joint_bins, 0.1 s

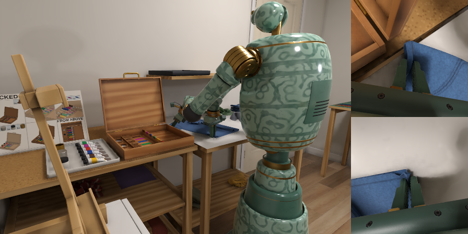R joints 86 -15 -117 84 -128 86 -104, 331 107 14, 8 -9 -99, -8 99 -10, 7. L joints 45 17 -48 80 34 -100 113, 602 204 17, 51 31 -80, 63 -77 10, 12. Torso joints 333. Base. Camera -512 951 397, 80 -56 -23, -57 -82 0

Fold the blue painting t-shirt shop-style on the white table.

128 128 128 128 128 128 128 9 128 128 128 128 128 128 128 20 128 128 128 128
